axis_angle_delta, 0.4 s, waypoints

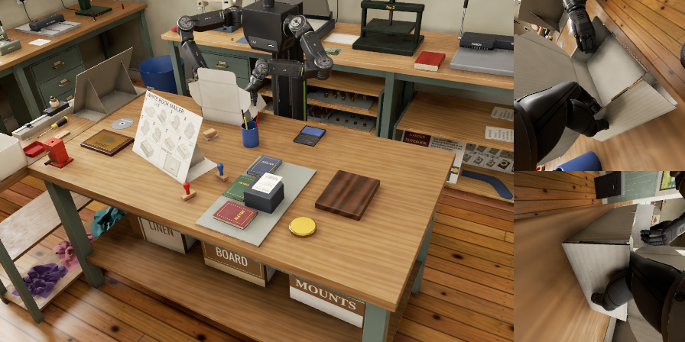R 522 -70 26, 65 9 -76, -18 98 -4, 5, tips 7 25 103, 17 43 104, 4 43 104, -11 48 101, -23 44 91. L 479 187 100, 15 30 -94, -40 89 22, 0, tips 10 -26 104, 17 -35 103, 3 -40 103, -11 -43 103, -23 -48 93. Base. Camera 2040 1519 1155, -62 -53 -58, -61 79 -7

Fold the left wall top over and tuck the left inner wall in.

right position: 0.1 0.0 -0.5; rotation: 0.31 -0.91 0.28 1.3; gripper: 0.0; thumb: 0.0 1.3 -0.4; index: 0.0 -0.4 -0.2; middle: 0.0 -0.3 -0.1; ring: 0.0 0.0 0.0; little: 0.0 0.0 0.0
left position: 0.2 -0.3 -0.1; rotation: -0.65 -0.32 0.69 0.9; thumb: 0.9 -3.6 -1.9; index: 0.0 0.7 -0.4; middle: 0.0 0.3 -0.2; ring: 0.1 0.5 -0.2; little: -0.2 0.8 -0.2
base: 0.0 0.0 0.0
